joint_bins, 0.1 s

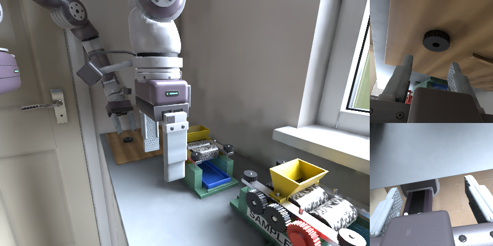R joints 4 38 9 124 3 9 -7, 375 -210 167, 0 1 -100, 0 -100 -1, 94. L joints 34 41 66 50 47 47 32, 410 281 62, 14 -55 -83, 96 27 -2, 53. Torso joints 880. Base. Camera 281 -470 304, 45 85 -28, 88 -47 0

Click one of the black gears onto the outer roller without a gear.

128 128 128 128 128 128 128 255 128 130 127 127 128 128 128 144 128 128 128 128
